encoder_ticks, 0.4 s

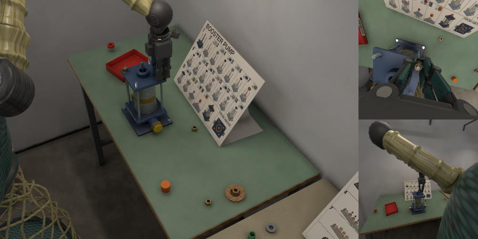R joints 121 -15 -64 128 73 -60 131, 468 -538 240, 0 0 -100, -79 -62 0, 18. Torso joints 705. Base. Camera -584 -813 1112, 69 14 -71, 20 -98 0
3428,1879,1316,3499,2884,1367,3535,18,705,0,0,2048

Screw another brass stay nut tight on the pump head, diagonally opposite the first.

3494,1914,1372,3494,2828,1439,3002,33,705,0,0,2048
